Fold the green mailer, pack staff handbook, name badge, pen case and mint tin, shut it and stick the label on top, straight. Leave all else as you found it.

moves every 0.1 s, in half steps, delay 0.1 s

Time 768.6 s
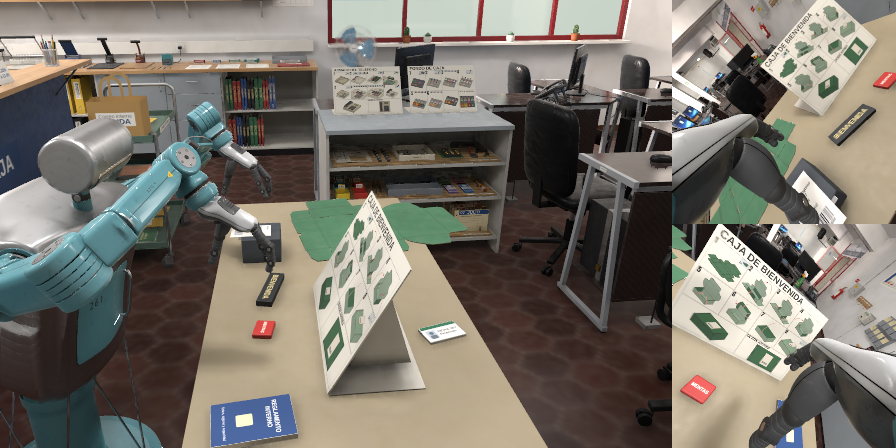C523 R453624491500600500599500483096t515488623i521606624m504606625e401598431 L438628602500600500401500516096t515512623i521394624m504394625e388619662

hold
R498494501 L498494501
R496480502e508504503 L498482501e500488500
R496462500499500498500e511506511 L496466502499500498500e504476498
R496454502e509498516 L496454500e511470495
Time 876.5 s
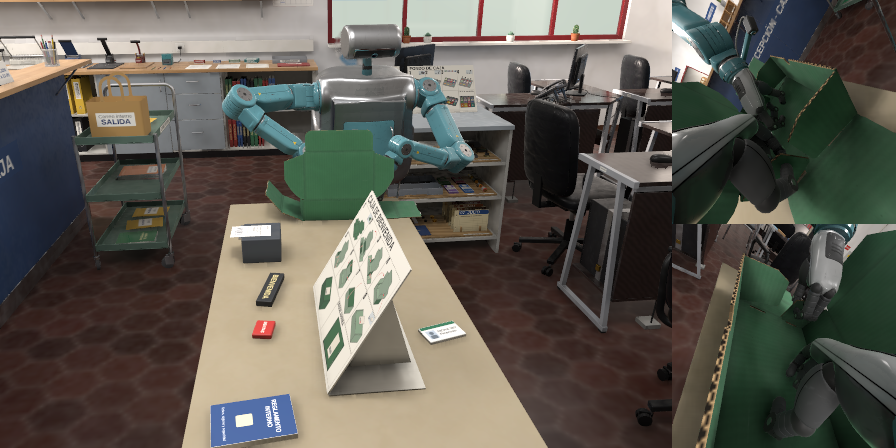C523 R495682702498600502584503446020t516522605i517571605m506544573e418589716 L529673696502596472600499505000t517465607i520451607m507452567e612644743

L499526498503500501500
hold
hold
hold
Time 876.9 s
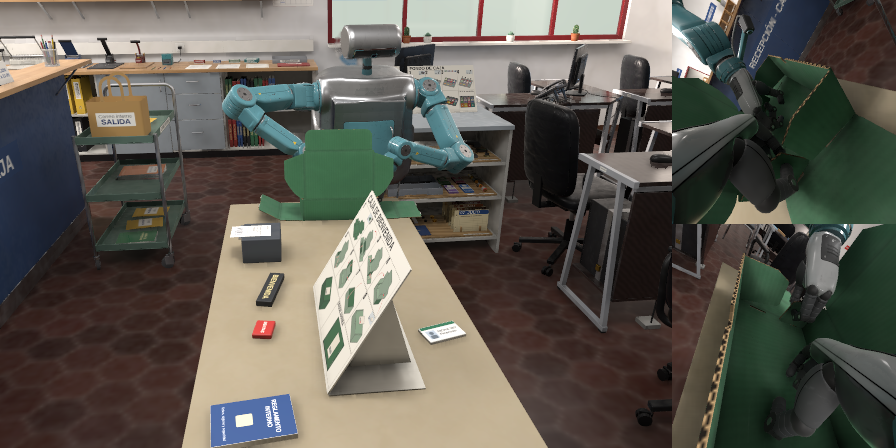C523 R495682702498600501584503446020t516522605i517571605m506544573e418589716 L529674697502596471600500505000t517465606i520451607m507452566e612645743

R490490502498500496500e488486512
R486462504496498491500e472472531
R490444502490494480500t500497500i499503501m500500502e448480557
R490444502487490473500e441496571
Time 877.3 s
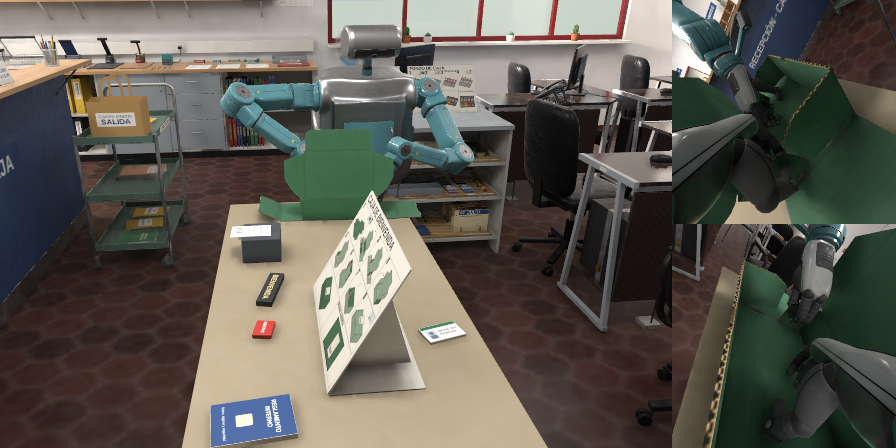C523 R493679703501600500584500446026t516519606i516575607m506544573e415586719 L529674697502596471600500505000t517465606i520451607m507452566e612645743

R491450499486490471500t500499500i500501500e439512578
R495450498485488469500
R498450494485488469500
R500450489487490469500
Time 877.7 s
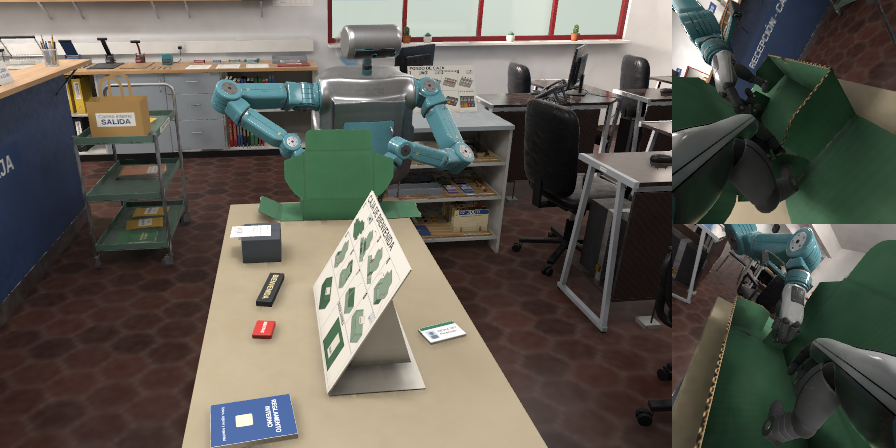C523 R493667703521597490586477454028t516517606i516577607m506544574e403587735 L529674697502596471600500505000t517465606i520451607m507452566e612645743

R502452484487490469500
R504454479485490469500
R508458473485488469500
R509462464488490471500
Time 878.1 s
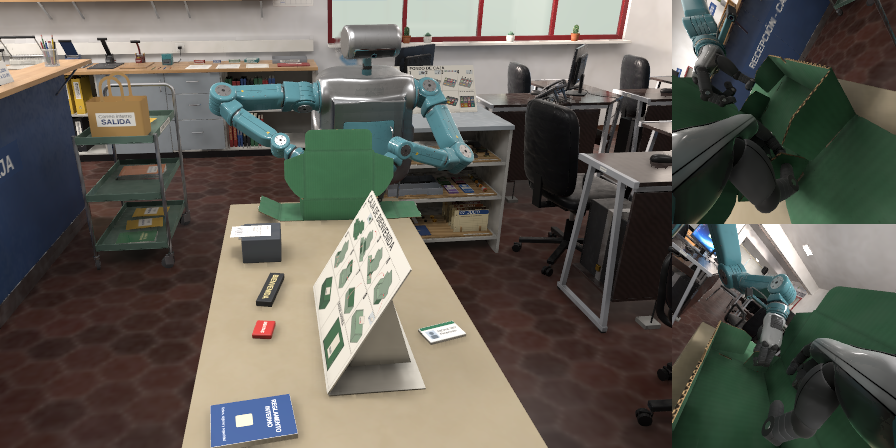C523 R494656700543589482581454464028t516517606i516577607m506544574e398592746 L529674697502596471600500505000t517465606i520451607m507452566e612645743

R511466448491494480500
R512468436e521478452
R514480435498498496500e528470443
R512490441e527476450
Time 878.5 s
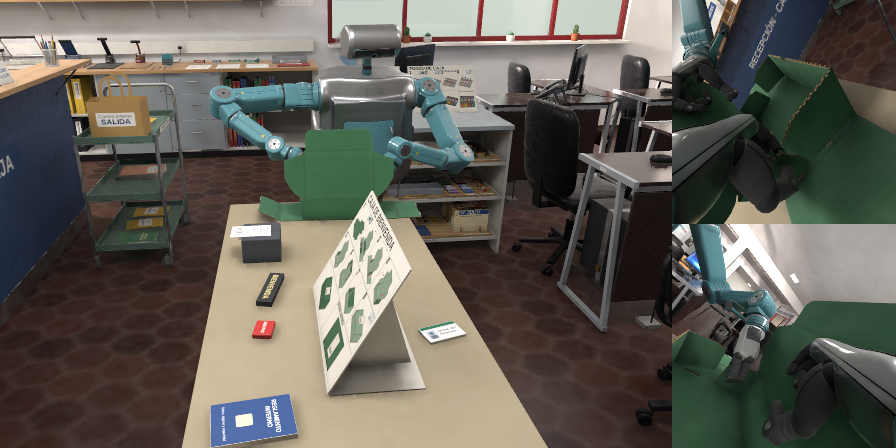C523 R497648690556580479575440472028t516517606i516577607m506544574e399592741 L529674697502596471600500505000t517465606i520451607m507452566e611645743

R510498450e522484460 L501522497
R507500460
R505500476
R502502488
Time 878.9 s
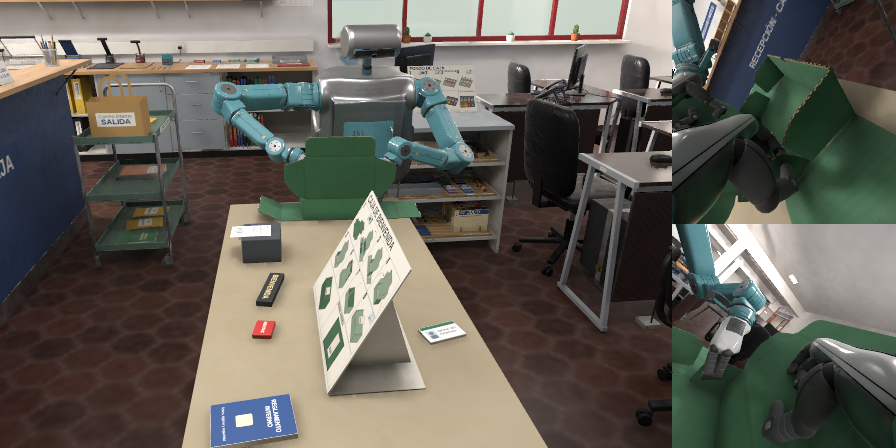C523 R499646680557580480575439473028t516517606i516577607m506543574e404588733 L529674697502596471600500505000t517465606i520451607m507452566e611645743

hold
hold
R484504513499494513500
R468504527498486527500
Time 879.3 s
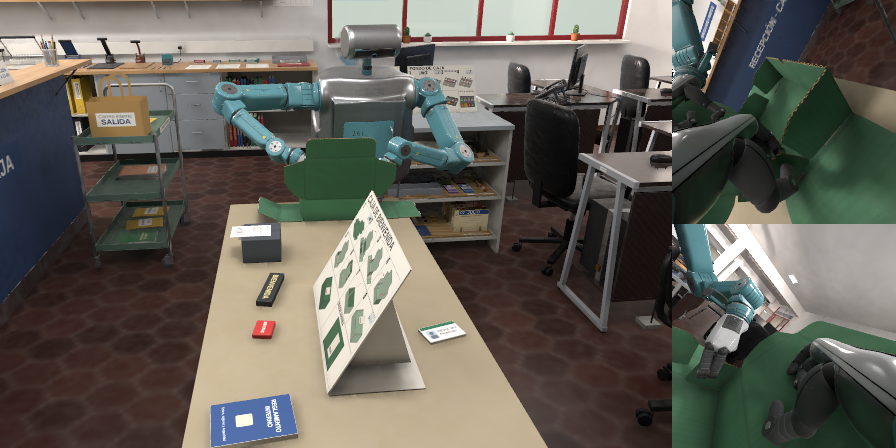C523 R499646680556580479575440473028t516517606i516577607m506543574e405588732 L529674697502596471600500505000t517465606i520451607m507452566e611645743

R460504534496484532500
R457508533497484534500
R454510530497482534500
R450512525499482533500
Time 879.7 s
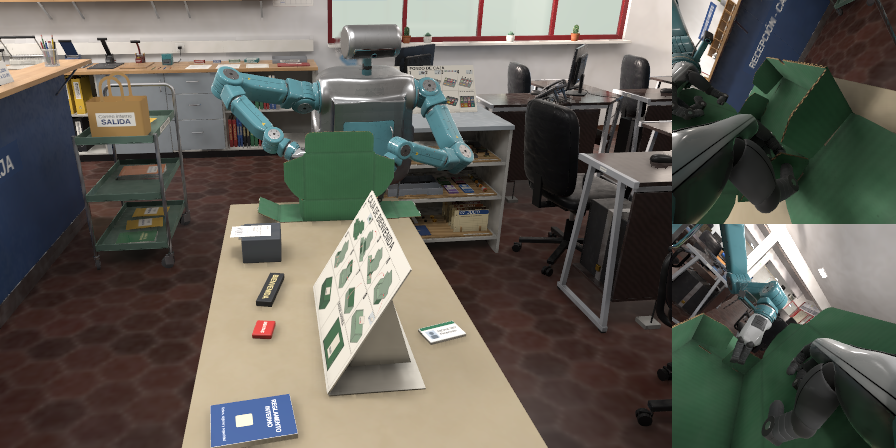C523 R490648687539590482589458484028t516517606i516577607m506544574e405576735 L529674697502596471600500505000t517465606i520451607m507452566e611645743

R448514520499484533500
R446518516497484534500
R446524512497482534500
R451530508498482531500
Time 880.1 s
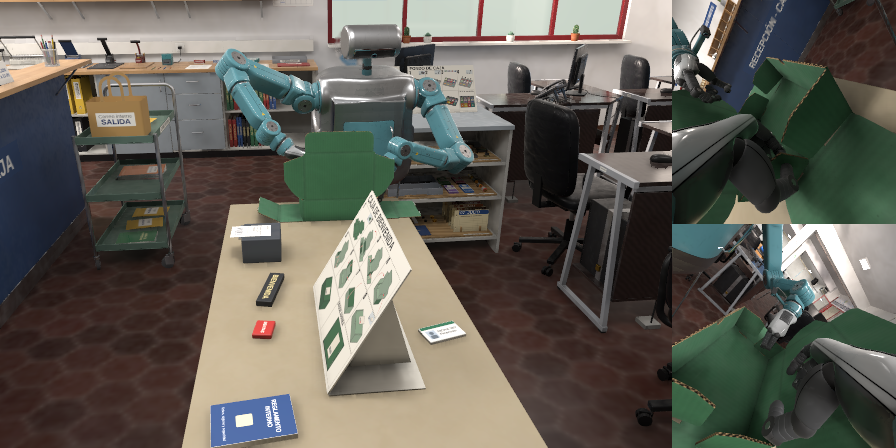C523 R479651691520597483598479496028t516517606i516577607m506544574e411562736 L529674697502596471600500505000t517465606i520451607m507452566e611645743

R458544504499484529500
R469556504497486525500
R483568501498492516500
R495574498
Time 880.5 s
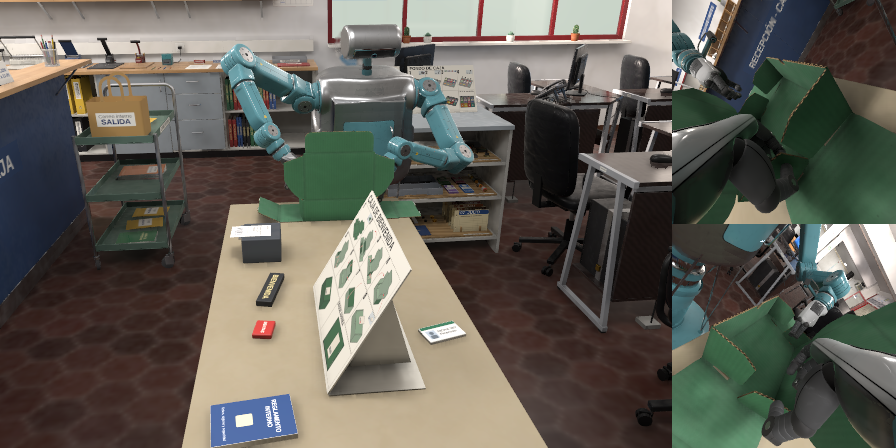C523 R470661693503598482600498507028t516517606i516577607m506544574e417557731 L529674697502596471600500505000t517465606i520451607m507452566e611645743

R499564498
R504548498
R512526497
R521512498
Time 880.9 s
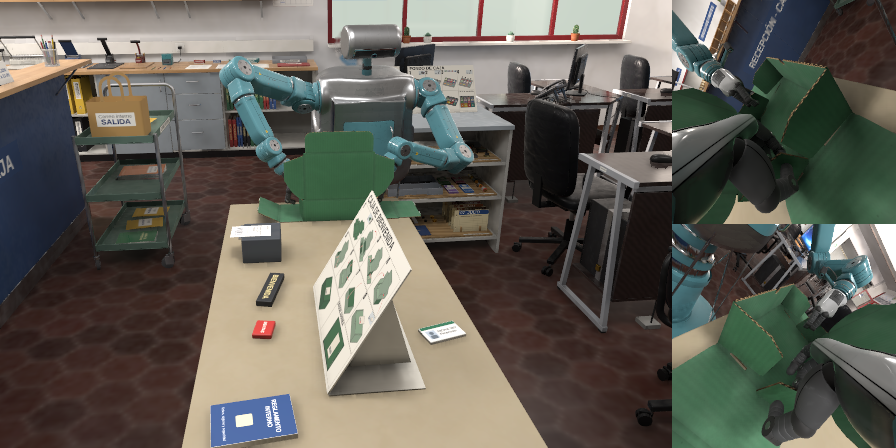C523 R470672693502598482600500508028t516517606i516577607m506544574e416566725 L529674697502596471600500505000t517465606i520451607m507452566e611645743

R526502500
R527500502
R526502500
R526502500
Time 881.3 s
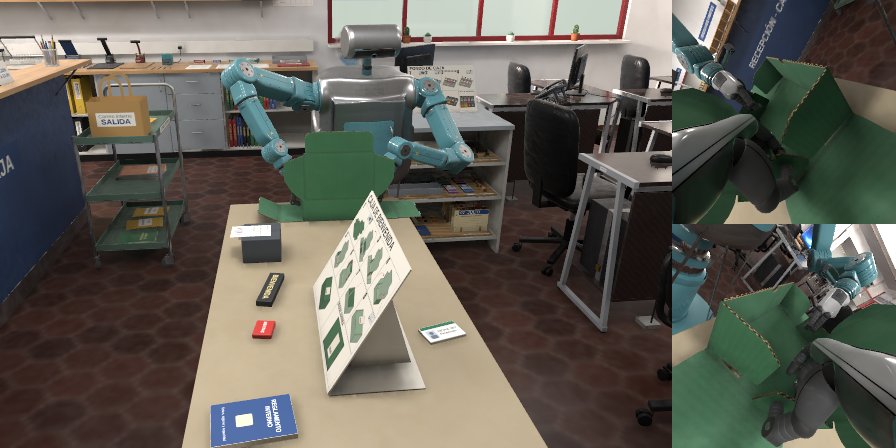C523 R475673693501598482600500508029t516516607i516577607m506544575e418568722 L529674697502596471600500505000t517465606i520451607m507452566e611645743

R520500500
hold
R504500498
Rt500502499
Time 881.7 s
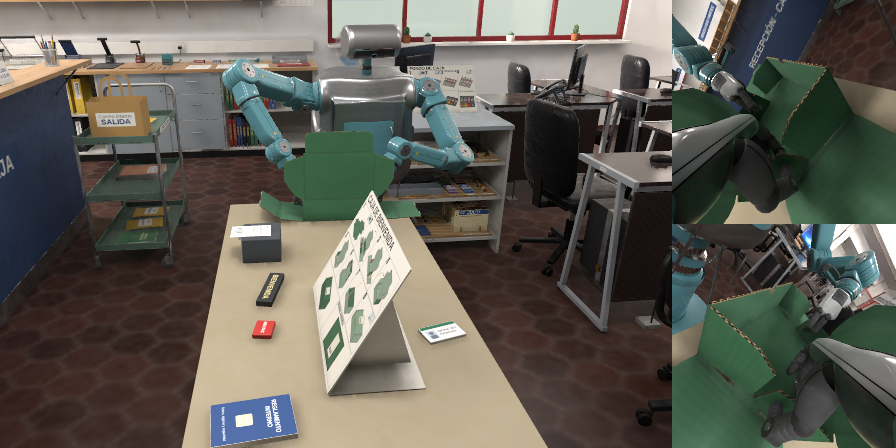C523 R478673693502598482600500508029t516516607i516577607m506544575e420568721 L529674697502596471600500505000t517465606i520451607m507452566e611645743

hold
hold
hold
Rt499501500
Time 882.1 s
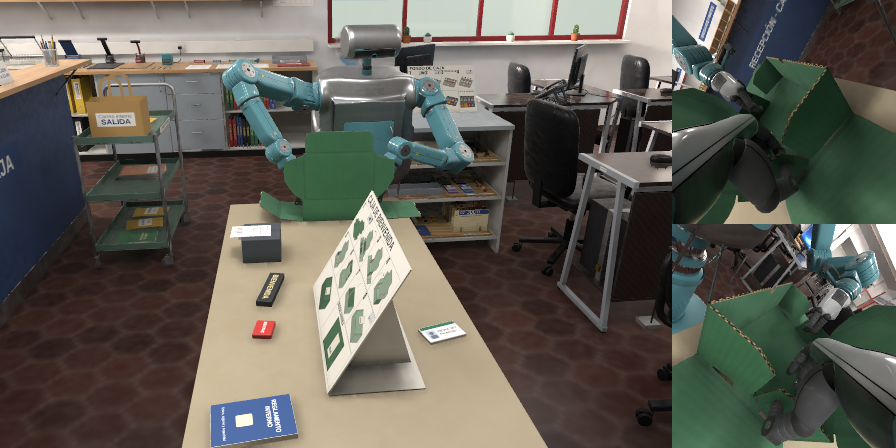C523 R478673693502598482600500508028t517517606i516577607m506544575e420568721 L529674697502596471600500505000t517465606i520451607m507452566e611645743

R501496497
R492464497
R480428498499500498500
R455422502
R428442504501500497500t500499500
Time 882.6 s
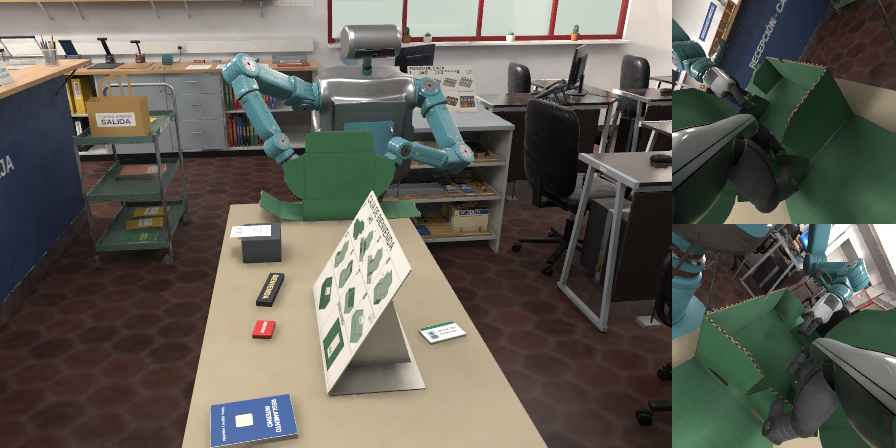C523 R476666693502598482600499508027t516518607i516577607m506544575e419562725 L529674697502596471600500505000t517465606i520451607m507452566e611645743

R409466506501498497500
R399484508499498498500
R395494509499500498500
R395496509501500497500
